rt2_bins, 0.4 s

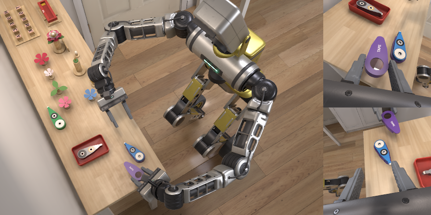R 507 -79 110, 11 76 -64, 99 -14 -1, 54. L 594 120 68, 9 -78 -62, -99 -11 -1, 44. Base. Camera 756 411 1272, -31 -33 -89, -75 67 1

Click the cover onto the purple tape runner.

0 128 128 128 128 128 128 130 113 108 126 128 128 128 176 128 128 128
